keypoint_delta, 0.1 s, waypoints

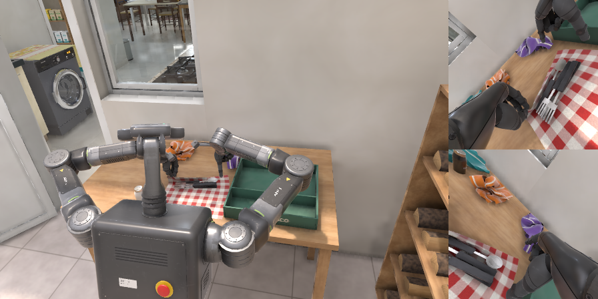R -60 772 1089, 0 100 0, 3 0 100, 72, tips 15 -12 123, 16 106 124, 6 44 75, -10 39 69, -21 38 62. L -278 791 1072, 0 100 0, -45 0 -89, 0, tips 15 -47 121, 22 -58 125, 4 -56 124, -12 -52 122, -28 -55 110. Base. Camera 1605, -3 53 85, 100 6 0

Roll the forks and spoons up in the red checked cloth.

R501500499499500508500500493t500510501i500496501m500500499r500501497l500500497 L500500500498500496502500504t503484492i498515494m501504498r500499500l500500500 B500500500
